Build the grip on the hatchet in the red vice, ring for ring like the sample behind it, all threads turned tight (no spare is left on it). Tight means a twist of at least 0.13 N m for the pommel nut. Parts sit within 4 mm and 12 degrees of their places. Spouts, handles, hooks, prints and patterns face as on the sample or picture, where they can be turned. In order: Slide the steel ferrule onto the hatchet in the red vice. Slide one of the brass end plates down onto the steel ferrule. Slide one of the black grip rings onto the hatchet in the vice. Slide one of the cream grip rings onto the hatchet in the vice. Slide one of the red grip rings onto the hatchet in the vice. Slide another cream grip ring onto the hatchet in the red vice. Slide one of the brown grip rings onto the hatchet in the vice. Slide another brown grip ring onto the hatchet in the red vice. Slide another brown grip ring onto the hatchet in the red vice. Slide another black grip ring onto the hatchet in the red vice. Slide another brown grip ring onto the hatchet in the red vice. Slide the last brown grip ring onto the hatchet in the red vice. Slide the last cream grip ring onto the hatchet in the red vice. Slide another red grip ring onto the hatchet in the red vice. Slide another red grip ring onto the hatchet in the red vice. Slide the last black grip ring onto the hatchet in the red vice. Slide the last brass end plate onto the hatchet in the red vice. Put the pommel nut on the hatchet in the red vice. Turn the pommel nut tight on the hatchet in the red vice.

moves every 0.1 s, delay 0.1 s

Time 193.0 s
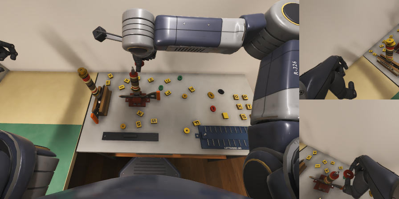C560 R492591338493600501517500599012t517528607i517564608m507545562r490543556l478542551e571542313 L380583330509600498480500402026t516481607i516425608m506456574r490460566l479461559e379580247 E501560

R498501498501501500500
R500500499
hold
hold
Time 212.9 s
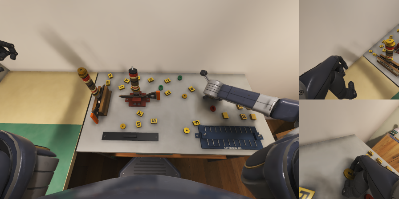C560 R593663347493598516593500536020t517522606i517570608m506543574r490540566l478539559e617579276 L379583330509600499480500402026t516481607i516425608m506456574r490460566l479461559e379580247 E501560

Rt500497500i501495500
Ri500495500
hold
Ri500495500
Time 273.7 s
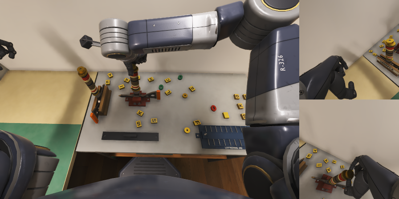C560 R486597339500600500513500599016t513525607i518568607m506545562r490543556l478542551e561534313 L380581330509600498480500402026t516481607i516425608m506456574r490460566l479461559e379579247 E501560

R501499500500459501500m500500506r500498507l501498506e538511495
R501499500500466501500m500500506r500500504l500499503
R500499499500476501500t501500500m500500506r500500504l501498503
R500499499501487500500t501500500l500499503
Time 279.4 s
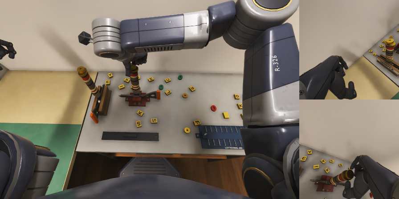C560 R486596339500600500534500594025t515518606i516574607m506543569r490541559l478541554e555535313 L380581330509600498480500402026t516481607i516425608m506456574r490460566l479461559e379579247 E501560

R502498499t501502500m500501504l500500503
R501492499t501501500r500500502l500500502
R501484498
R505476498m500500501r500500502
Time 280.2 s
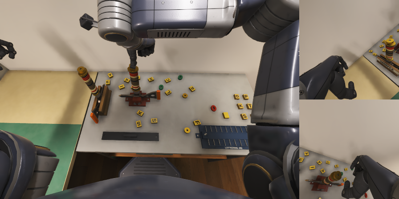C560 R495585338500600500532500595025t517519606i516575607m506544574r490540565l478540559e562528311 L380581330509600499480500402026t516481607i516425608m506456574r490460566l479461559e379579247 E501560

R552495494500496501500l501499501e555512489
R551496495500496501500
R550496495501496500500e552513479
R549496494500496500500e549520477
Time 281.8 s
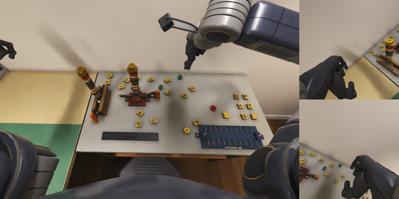C560 R535581334498600501520500598025t516519606i516575607m506544574r490540566l479539560e608541292 L379581330509600498480500402026t516481607i516425608m506456574r490460566l479461559e378579248 E501560

hold
hold
hold
hold
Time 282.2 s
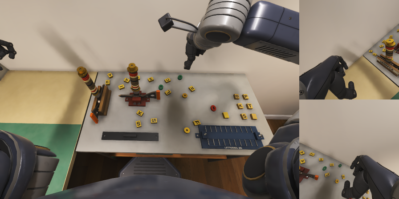C560 R535581334498600501520500598025t516519606i516575607m506544574r490540566l479539560e608541292 L379581330509600498480500402026t516481607i516425608m506456574r490460566l479461559e379579248 E501560

done
